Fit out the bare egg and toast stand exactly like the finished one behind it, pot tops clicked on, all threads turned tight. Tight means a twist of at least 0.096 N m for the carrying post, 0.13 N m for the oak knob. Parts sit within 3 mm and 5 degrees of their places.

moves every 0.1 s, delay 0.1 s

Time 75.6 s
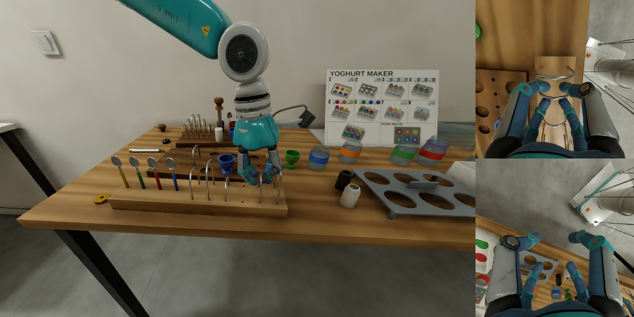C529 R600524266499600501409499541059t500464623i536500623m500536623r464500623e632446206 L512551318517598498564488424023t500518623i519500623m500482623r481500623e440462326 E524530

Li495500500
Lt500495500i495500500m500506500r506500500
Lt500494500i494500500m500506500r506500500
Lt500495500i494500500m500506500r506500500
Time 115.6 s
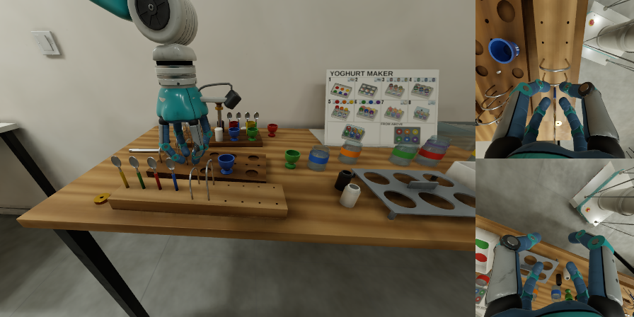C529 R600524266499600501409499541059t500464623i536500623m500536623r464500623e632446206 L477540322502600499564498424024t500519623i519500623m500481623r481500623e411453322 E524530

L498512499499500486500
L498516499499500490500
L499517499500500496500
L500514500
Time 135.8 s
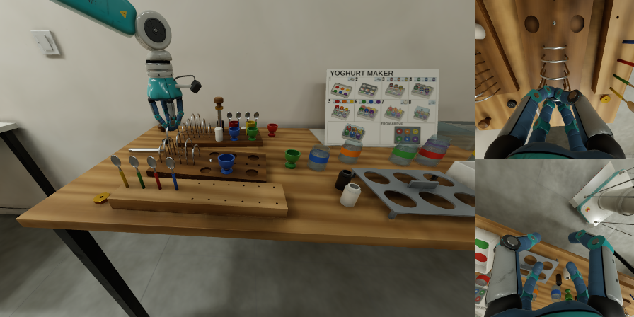C529 R600523266499600501409499541059t500464623i536500623m500536623r464500623e632446206 L453539363500600500559500419000t500504623i506500624m500496627r495500624e402457320 E524530

hold
L499499500500499500500
L499499500500498500500
L500500499500496500500
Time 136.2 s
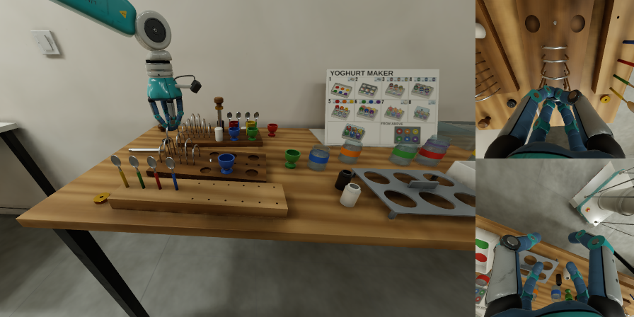C529 R600524266499600501409499541059t500464623i536500623m500536623r464500623e632446206 L453539363500600500560500420000t500504623i506500624m500496627r495500624e402457320 E524530

L500500499500494500500
L499500499501494500500
L499500499501494500500
L499499499500495500500
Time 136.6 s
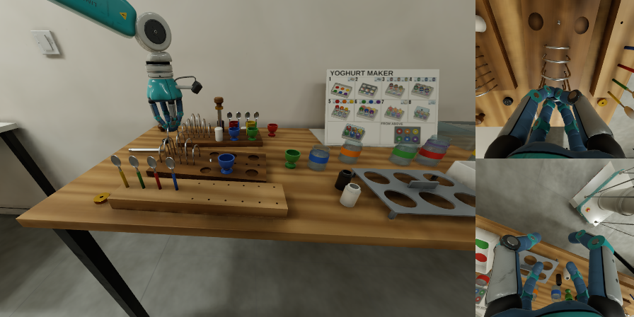C529 R600524266499600501409499541059t500464623i536500623m500536623r464500623e632446206 L453540363500600501566500425000t500504623i506500624m500496627r495500624e402458320 E524530

L500499499500497500500
L500500499
hold
L499500499
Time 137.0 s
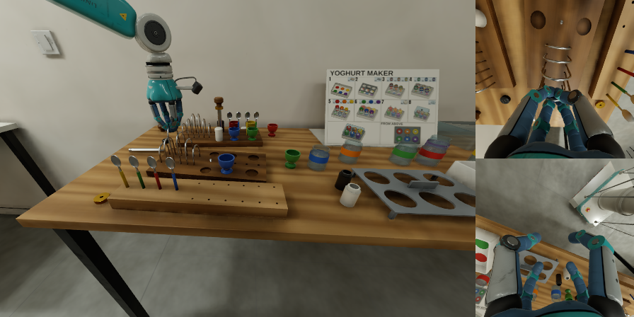C529 R600524266499600501409499541059t500464623i536500623m500536623r464500623e632446206 L453541363500600501569500428000t500504623i506500624m500496627r495500624e402458320 E524530

hold
L500500500
hold
L500499499
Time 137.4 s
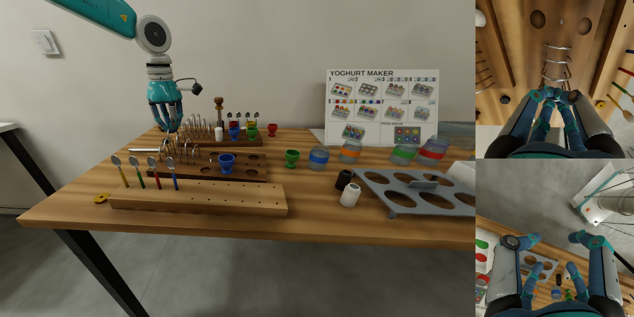C529 R600523266499600501409499541059t500464623i536500623m500536623r464500623e632446206 L453541363500600501569500427000t500504623i506500624m500496627r495500624e402458320 E524530

hold
hold
hold
L499498500500499500500
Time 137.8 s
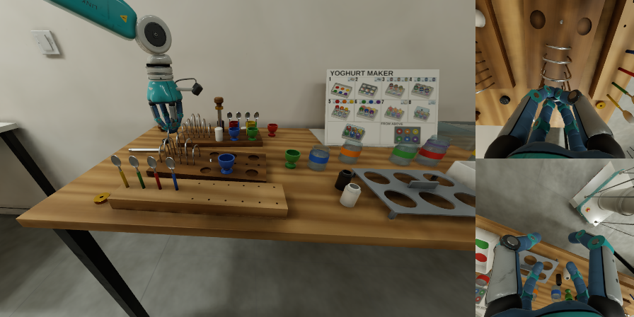C529 R600523266499600501409499541059t500464623i536500623m500536623r464500623e632446206 L453541363500600501569500427000t500504623i506500624m500496627r495500624e402458320 E524530

hold
hold
L499499500
hold
